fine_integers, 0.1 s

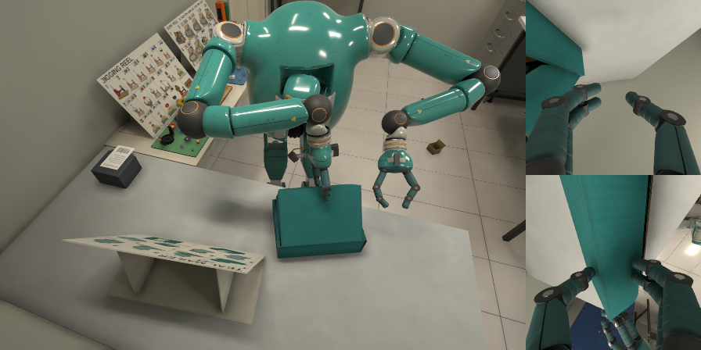R 436 17 957, 29 14 -95, -96 2 -29, 51, tips 0 -34 146, 12 34 147, -12 33 147. L 478 215 928, 85 -12 -52, 26 95 20, 34, tips 0 26 146, 12 -25 147, -12 -25 147. Base. Camera 894 -148 1580, -64 -1 -77, 4 100 -4
43607,1701,95703,-20065,19983,-1494,5073,0,-3449,14560,1151,3375,14657,-1152,3295,14654,47833,21459,92768,3960,20808,583,3421,0,2620,14559,1152,-2512,14660,-1151,-2509,14694,0,0,0

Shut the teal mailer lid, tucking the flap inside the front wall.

43597,1659,94059,-19230,19288,-2758,5015,0,-3451,14519,1151,3306,14673,-1152,3246,14663,48825,22611,96413,6276,22138,2078,3407,0,2590,14514,1152,-2558,14639,-1151,-2497,14699,-5,21,0
